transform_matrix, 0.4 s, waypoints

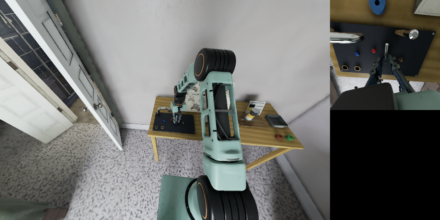R 526 106 35, -7 0 -100, 35 -94 -3, 20. Base. Camera -2 143 739, 66 7 -75, 10 -99 0
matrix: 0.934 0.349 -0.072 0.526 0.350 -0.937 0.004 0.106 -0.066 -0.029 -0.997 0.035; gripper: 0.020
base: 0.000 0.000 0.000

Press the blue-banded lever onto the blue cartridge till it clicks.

matrix: 0.935 0.349 -0.072 0.526 0.350 -0.937 0.004 0.106 -0.066 -0.029 -0.997 0.039; gripper: 0.010
